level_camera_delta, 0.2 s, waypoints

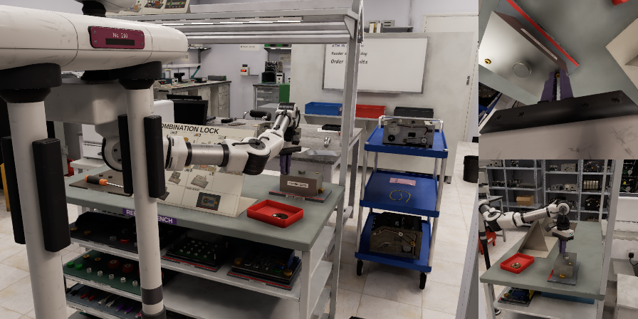R 176 421 1464, 0 100 -1, -87 0 -49, 8. Base. Camera 514, 0 25 97, 100 -1 0

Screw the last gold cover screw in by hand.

R500498502500554499510 B500500500
